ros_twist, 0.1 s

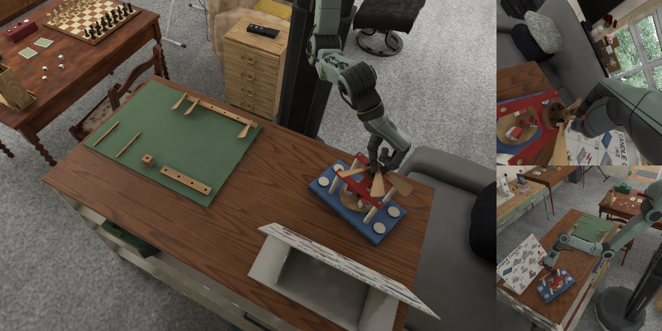R 624 354 1128, 38 7 -92, -4 100 6, 0, tips 20 45 149, 22 68 150, 8 53 81, -13 50 72. Base. Camera 1226 194 1851, -53 -20 -82, -38 92 2

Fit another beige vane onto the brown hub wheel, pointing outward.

twist: {linear: {x: 0.000, y: 0.003, z: -0.013}, angular: {x: 0.00, y: 0.00, z: -0.09}}
gripper: {position: 0.000}
thumb: {thumb_x: 0.000, thumb_y: 0.000, thumb_z: 0.000}
index: {index_x: 0.000, index_y: 0.000, index_z: 0.000}
middle: {middle_x: 0.000, middle_y: 0.000, middle_z: 0.000}
ring: {ring_x: 0.000, ring_y: 0.000, ring_z: 0.000}
cmd_vel: {linear: {x: 0.000, y: 0.000}, angular: {z: 0.00}}
